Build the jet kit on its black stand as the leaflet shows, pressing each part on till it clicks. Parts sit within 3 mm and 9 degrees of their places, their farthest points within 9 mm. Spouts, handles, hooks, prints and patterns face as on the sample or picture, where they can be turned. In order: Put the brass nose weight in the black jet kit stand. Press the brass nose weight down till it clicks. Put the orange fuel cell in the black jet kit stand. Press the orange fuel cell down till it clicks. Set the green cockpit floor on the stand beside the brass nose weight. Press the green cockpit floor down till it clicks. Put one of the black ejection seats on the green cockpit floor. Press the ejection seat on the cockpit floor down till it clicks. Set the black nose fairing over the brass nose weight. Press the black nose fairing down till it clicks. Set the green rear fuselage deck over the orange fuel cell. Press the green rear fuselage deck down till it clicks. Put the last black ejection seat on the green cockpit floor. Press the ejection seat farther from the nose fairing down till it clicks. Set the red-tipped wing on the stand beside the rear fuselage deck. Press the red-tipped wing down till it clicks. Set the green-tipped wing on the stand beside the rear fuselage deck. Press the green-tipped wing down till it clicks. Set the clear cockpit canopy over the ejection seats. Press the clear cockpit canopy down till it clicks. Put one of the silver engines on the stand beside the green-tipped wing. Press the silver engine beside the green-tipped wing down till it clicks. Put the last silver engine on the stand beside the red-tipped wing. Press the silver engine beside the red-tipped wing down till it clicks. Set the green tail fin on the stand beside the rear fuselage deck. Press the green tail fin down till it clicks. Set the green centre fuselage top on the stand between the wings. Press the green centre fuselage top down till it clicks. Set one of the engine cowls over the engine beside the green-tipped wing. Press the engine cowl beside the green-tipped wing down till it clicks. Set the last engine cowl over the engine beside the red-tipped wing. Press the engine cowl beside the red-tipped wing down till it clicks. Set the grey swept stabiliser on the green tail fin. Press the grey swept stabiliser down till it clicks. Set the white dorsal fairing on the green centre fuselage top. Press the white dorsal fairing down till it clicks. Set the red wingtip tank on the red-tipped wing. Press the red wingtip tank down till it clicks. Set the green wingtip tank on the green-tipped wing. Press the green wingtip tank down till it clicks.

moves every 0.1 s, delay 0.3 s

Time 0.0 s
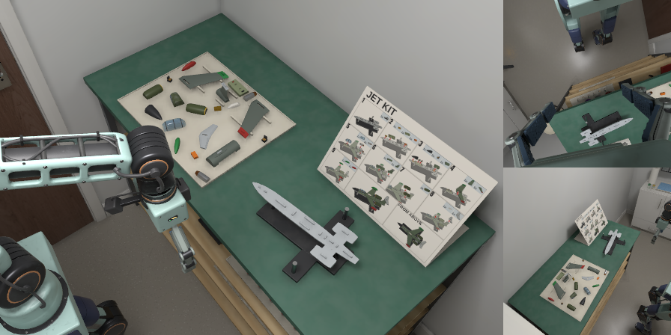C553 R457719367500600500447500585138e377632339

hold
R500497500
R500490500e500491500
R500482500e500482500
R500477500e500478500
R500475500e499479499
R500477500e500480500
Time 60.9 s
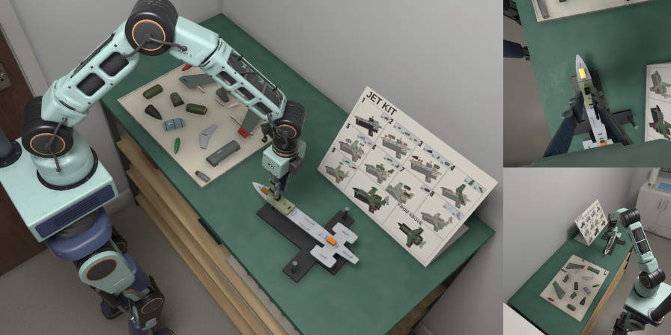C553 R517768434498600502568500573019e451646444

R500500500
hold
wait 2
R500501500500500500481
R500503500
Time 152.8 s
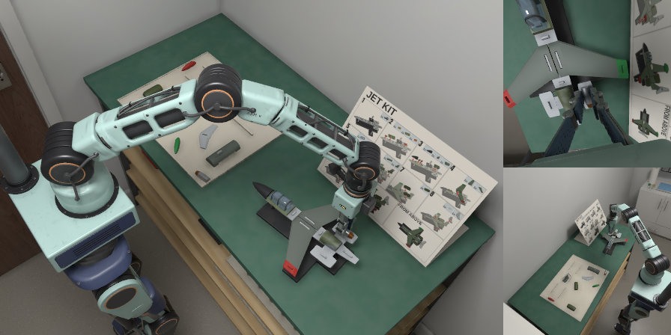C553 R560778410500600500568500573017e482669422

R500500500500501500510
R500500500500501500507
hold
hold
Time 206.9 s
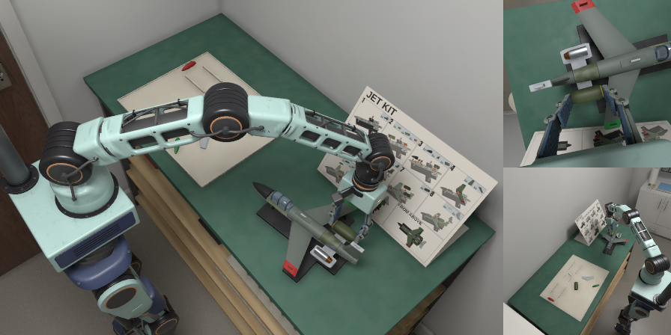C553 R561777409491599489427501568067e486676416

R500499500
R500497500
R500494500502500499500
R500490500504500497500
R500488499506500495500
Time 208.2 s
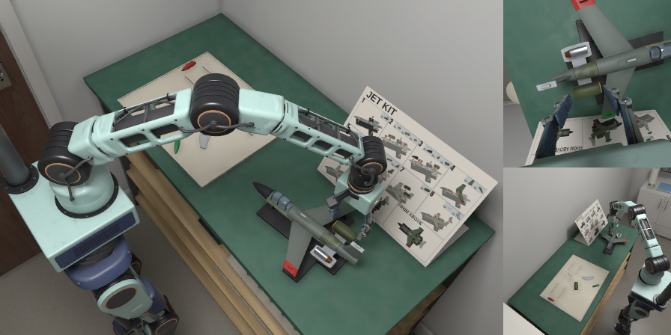C553 R561771409500600500426500568074e481666410

R500501500500500500460
R499502500500500500460
R500502500500500500460
R500501500500500500460
R500501500500500500461
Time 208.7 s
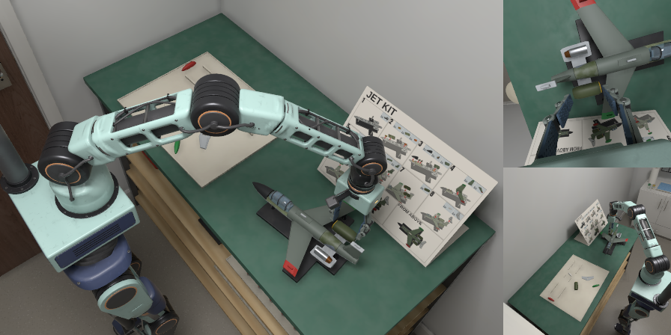C553 R561772409500600500426500568066e482666410

R500501500
R500502500
hold
R500502500
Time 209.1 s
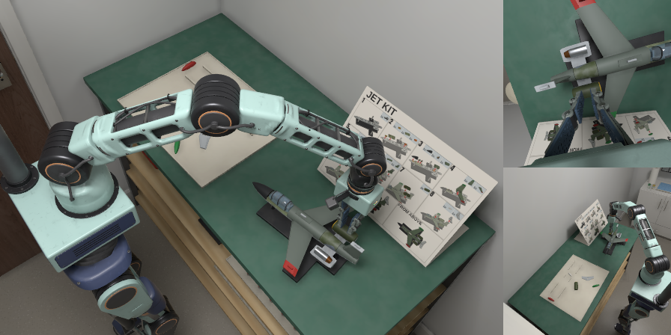C553 R561772409500600500426500568011e482666410

R500506500
R500512500
R500515500
R499521500
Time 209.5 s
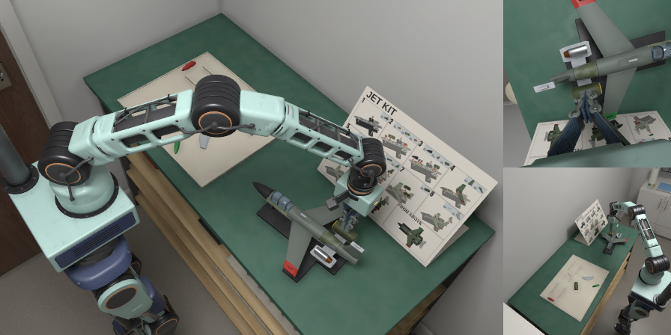C553 R561773409500600500426500568000e482667410

R500526500
R500529500
R500530500
R500529500
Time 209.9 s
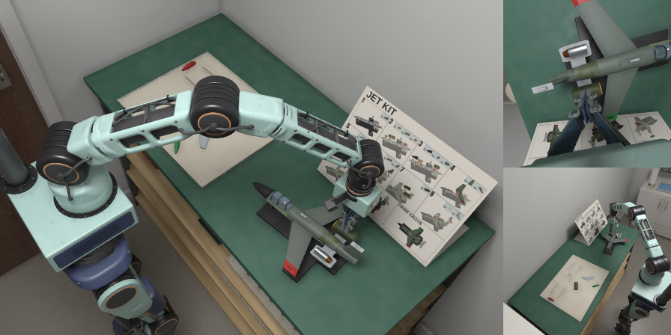C553 R561774409501600500426501568000e482667410

R500521500
R500513500
R500507500
R500502500
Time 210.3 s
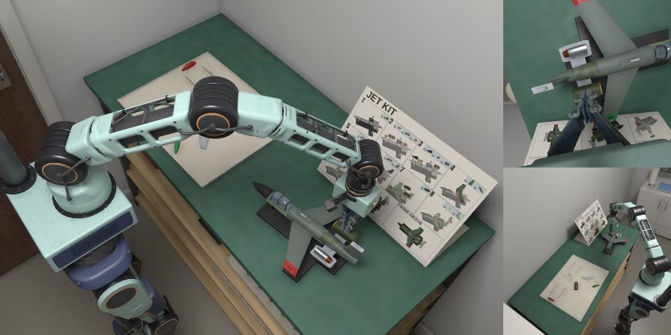C553 R561774409502600500426501568000e483668410

hold
R500501500
hold
hold
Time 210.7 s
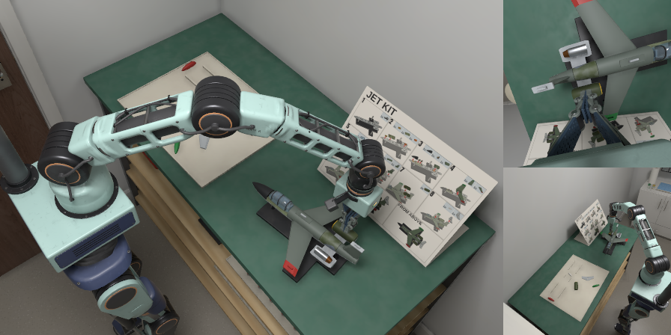C553 R561774409500600500426500568000e482667410

R500498500500500500540
R499493501500499500540
R495487505500499500540
R489483513500499500540
R476486528500498500540
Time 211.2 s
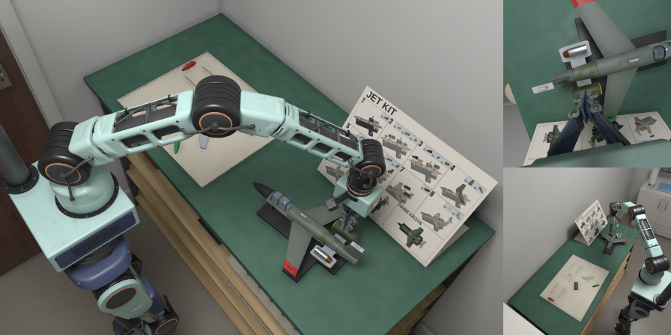C553 R561774409500600500426500568004e482667410

R465492542500497500540e479467524
R457497550500496500527
R456501550499495500500
R456504550500495501500
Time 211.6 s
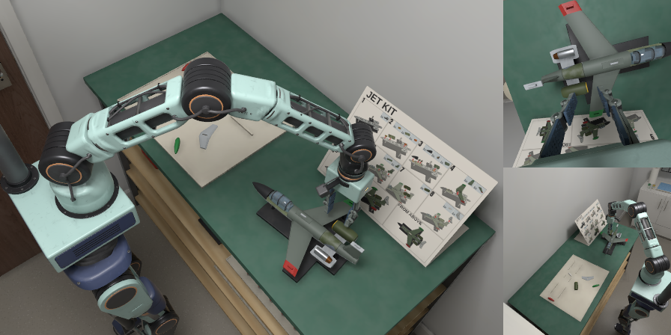C553 R553768418500600500424500565057e478658413

R457505551500495501500
R457506551500494501500
R456507550500494501500
R456507550500494501500
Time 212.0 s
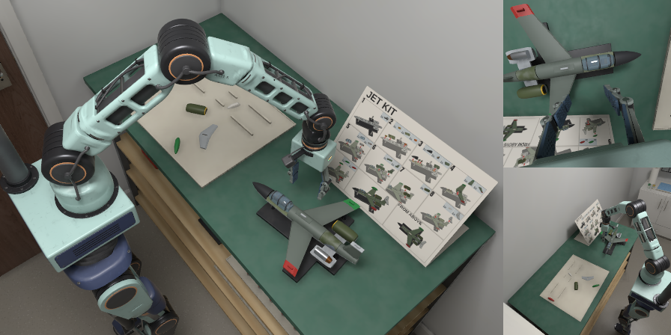C553 R534768440501600500420501560077e467646425

R457508550500493501500
R457509552501493500500
R457509551501493500500
R456508550500493501500
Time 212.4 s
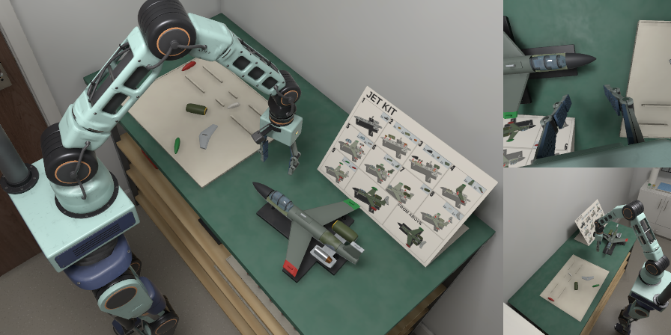C553 R515771462501600499415501552077e459641435

R457509550500494501500
R457510550500494500500
R456509550500494500500
R456509550501494501500
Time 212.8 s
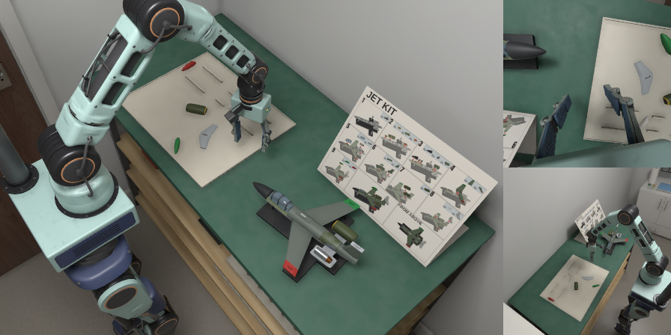C553 R496775484501600500410501543077e452640447

R457509550501494501500
R457509551501495500500
R457509550500495500500
R460508546500496500500
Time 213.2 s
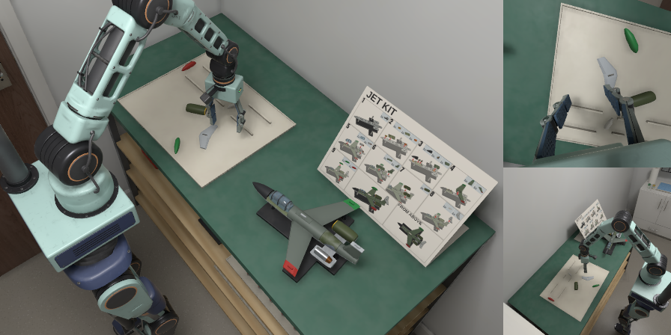C553 R477779506500600500406500535077e444642459

R465507541501497500500
R474505530501498500500
R483504519
R492502509
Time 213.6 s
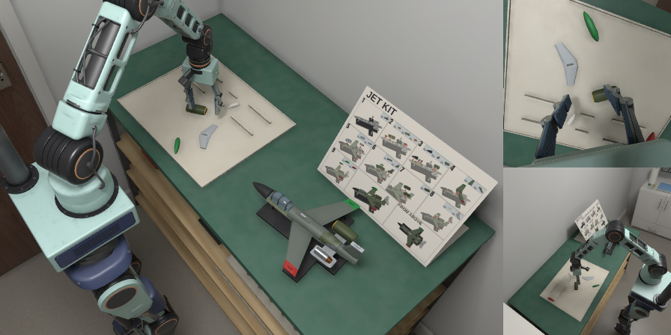C553 R459783527500600499404501528077e436648472

hold
hold
hold
hold
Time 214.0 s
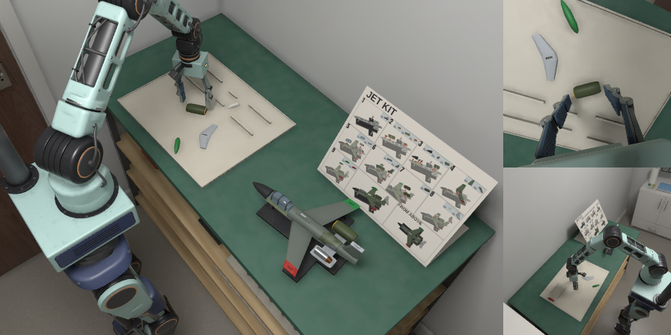C553 R453784534501600500404501527077e431651478

R500505500
R500510500500499500500
R500514501
R500515501
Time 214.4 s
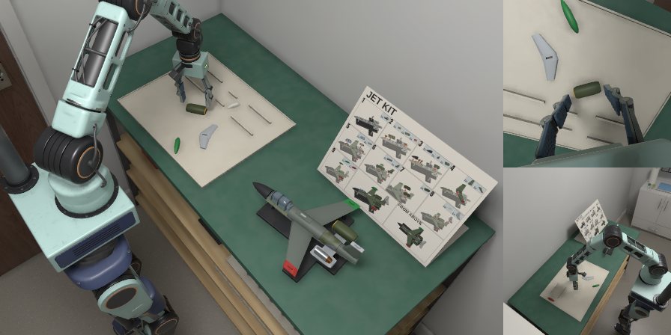C553 R453784534500600500404500527077e432651478

R500513500
R500507500
R500503499
hold
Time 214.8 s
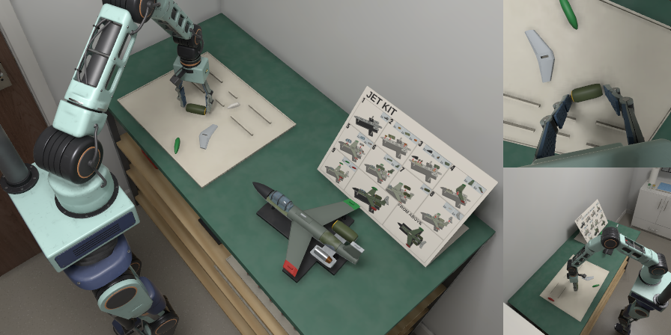C553 R453791534500600500403500526077e433655480

hold
hold
R500500500500500500488
hold
hold
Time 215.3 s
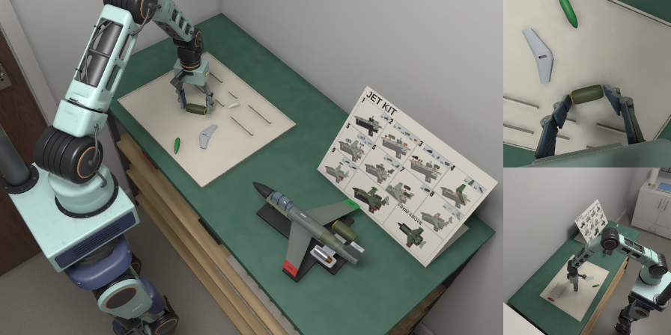C553 R453792534500600500404500526077e433656481

hold
R500498500
R500496500
R500491500500501500500
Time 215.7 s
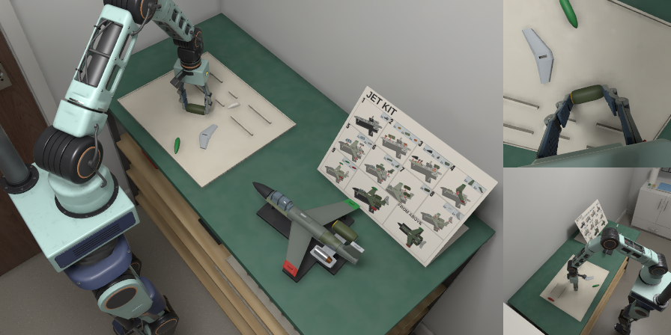C553 R453792534500600500404500526067e433656480

R501484499500503500500
R507475489500508500500
R517470474500515500500
R526469460500523500500
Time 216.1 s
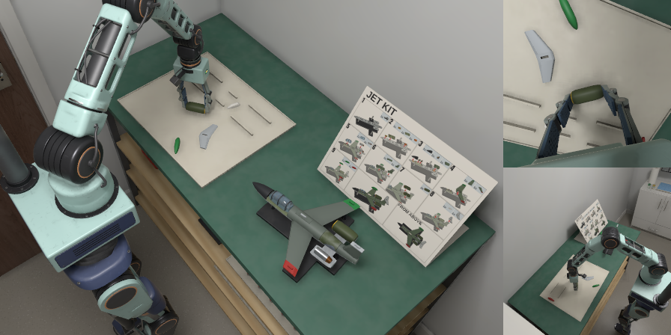C553 R453789534500600500404500527067e433655480

R532474451500529501500
R535481447500534501500
R536486445499537500500
R534488446499538500500
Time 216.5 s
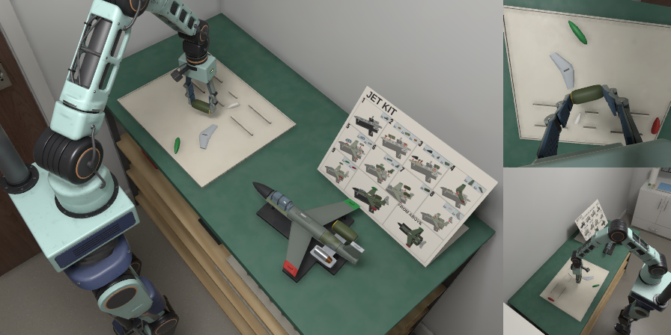C553 R461777521501600501414500552067e432644471

R534490448499540500500
R533492450499540500500
R532494451499539500500
R530494453499539500500
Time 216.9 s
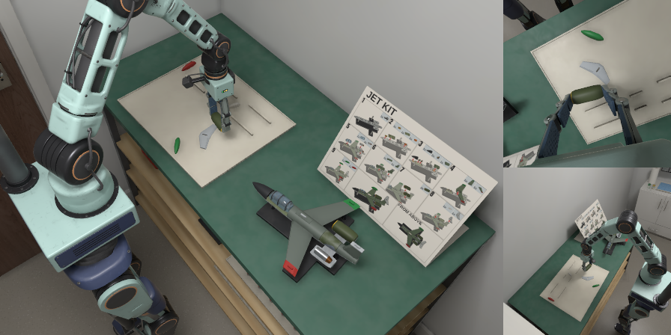C553 R476770497500600501456499590067e434635459

R529495454499539500500
R529496455500539500500
R530496454500539500500
R530496454499538500500
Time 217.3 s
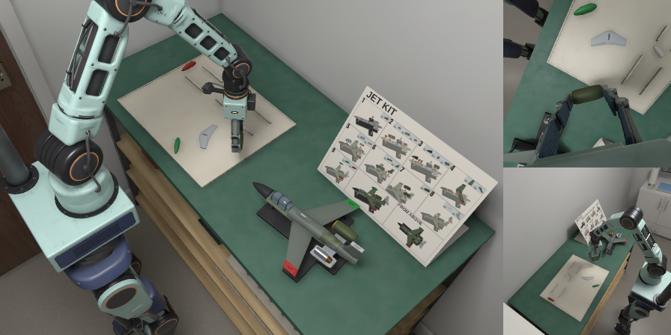C553 R490767476500600500515500599067e437633452

R530497454499539500500
R530497454499540499500
R531497453499540499500
R531497452499539500500
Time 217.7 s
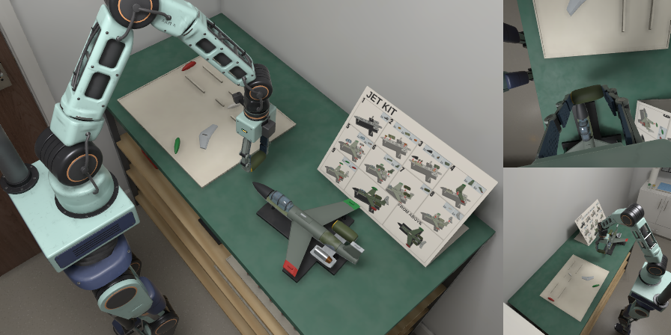C553 R502766456499600501568500573067e442633448

R532498450500539500500
R533499449500539499500
R535500446499539499500
R536501445499537499500
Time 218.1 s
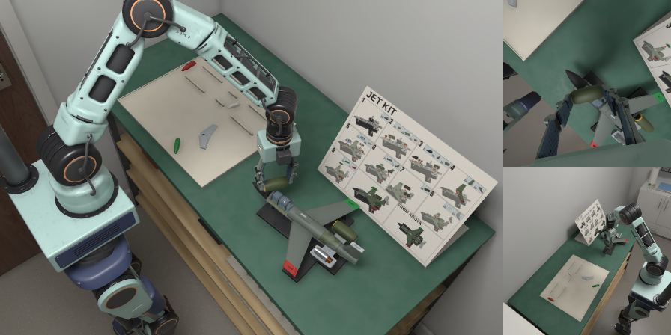C553 R516765436499600500598501521067e450637446

R537503443500535499500
R534506446500531499500
R531510452500525499500
R525514463500519499500
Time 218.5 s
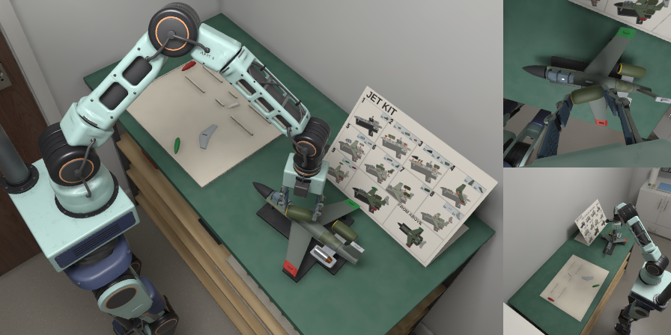C553 R531765412500600500593500464067e462646441

R515516477500512499500
R507512490499506499500
R502505498
hold
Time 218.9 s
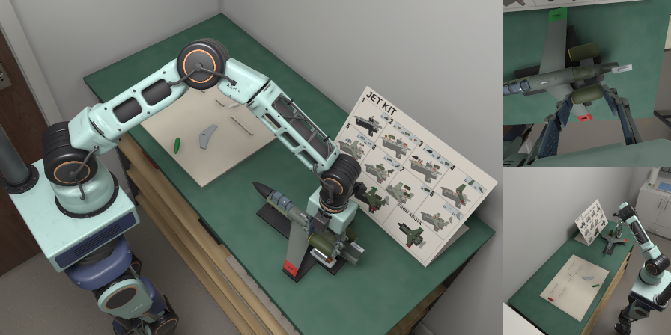C553 R544769393500600501575501434067e475659432

hold
hold
hold
R500503501
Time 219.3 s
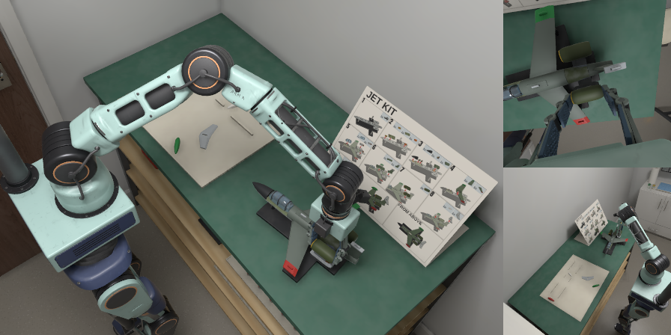C553 R544772391500600500573500432067e477662430

R500506501e503506502
R500509500e503507502
R500510500
R500510500
R500508500
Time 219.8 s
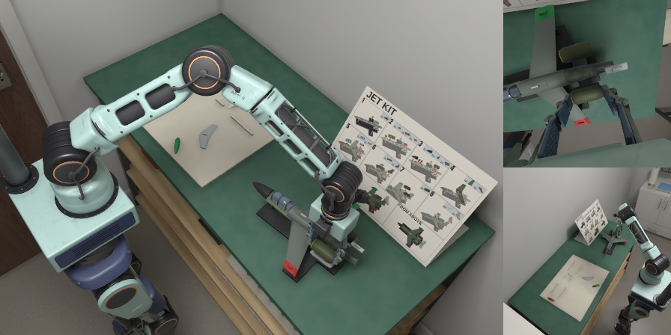C553 R545773392500600500573500432067e478663431

R500505500
R500502500
R500501500
hold
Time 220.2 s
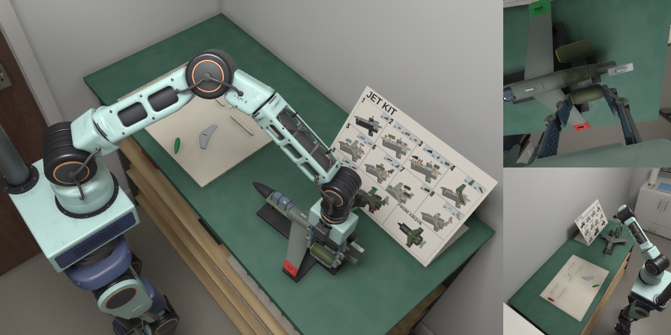C553 R545777392500600500573500432067e479665431

hold
R500500500500500500507
hold
hold
hold
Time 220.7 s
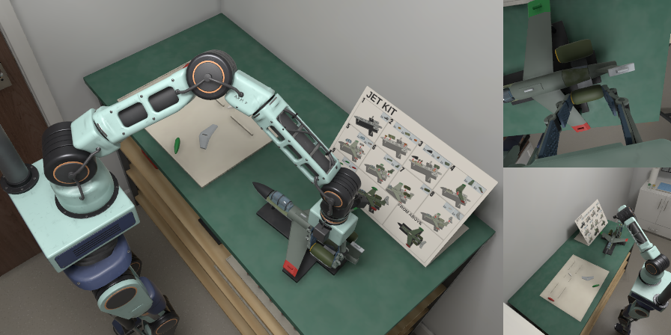C553 R545777392500600500573500432067e479665431

R500499500
R500497500
R500493500
R500489500
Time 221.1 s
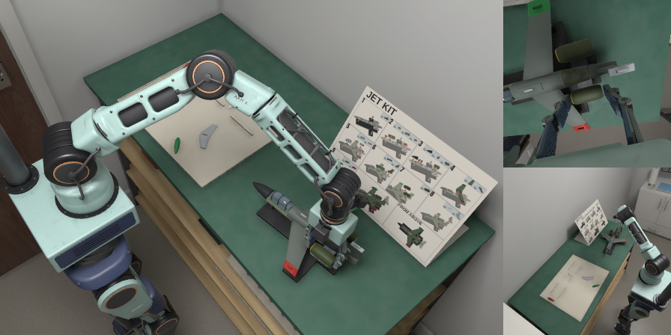C553 R545777392500600500573500432074e479665431

R500488500
R499490500
R499494500
R500497500
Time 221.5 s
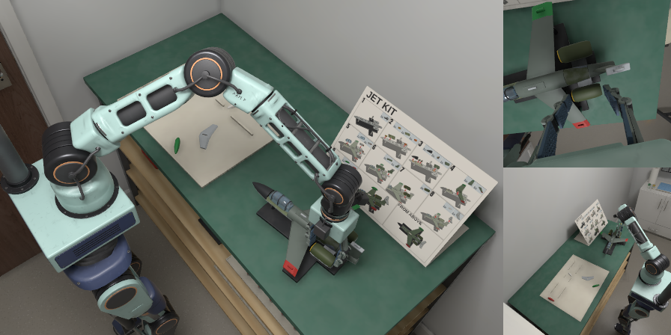C553 R545774392501600500573499432074e478664431

hold
hold
hold
hold
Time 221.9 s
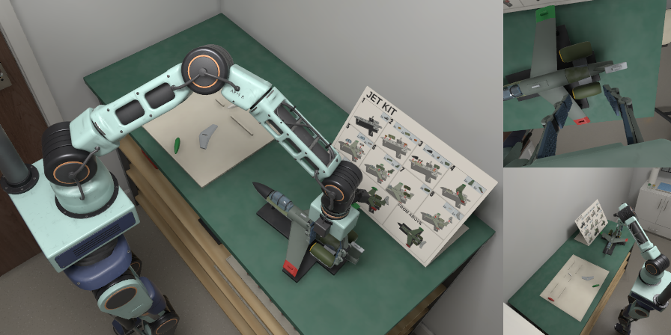C553 R544772392500600500573500432074e477662431

R500501500500500500460
R500502500500500500460
R500502500500500500460
R500501500500500500460
R500501500500500500460
R500502500500500500460
R500502500501500500472
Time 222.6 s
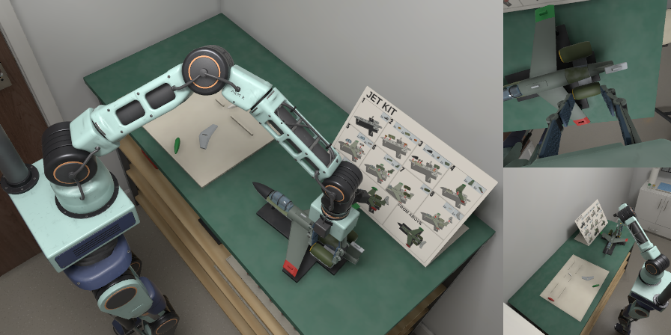C553 R544772392500600500573500432056e477662431

hold
R500501500500500500500
R500502501
R500506500
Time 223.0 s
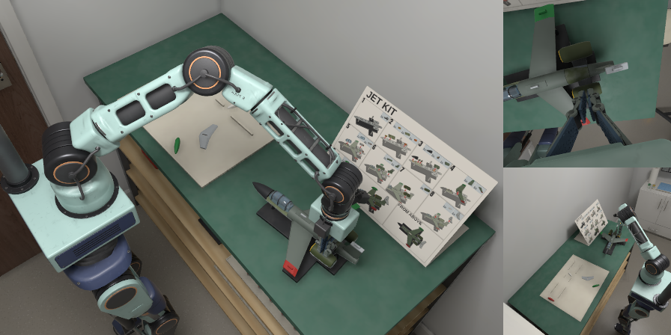C553 R544773392500600500573500432000e478663431

R500511500
R500513500
R500518500
R500523500
